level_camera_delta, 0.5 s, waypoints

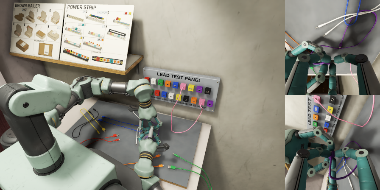R 5 689 702, 17 -4 98, -18 98 7, 13, tips 0 -14 132, 13 8 133, -11 7 132. L 5 692 715, 13 99 -4, -12 5 99, 12, tips 0 12 131, 12 -5 131, -14 -8 132. Base. Camera 799, -3 56 83, 100 6 0

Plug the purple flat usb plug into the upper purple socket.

R500500500500500500487t500511492i485491488m515491489 L500500500500500500499t500500501i499499500m503501498 B500500500
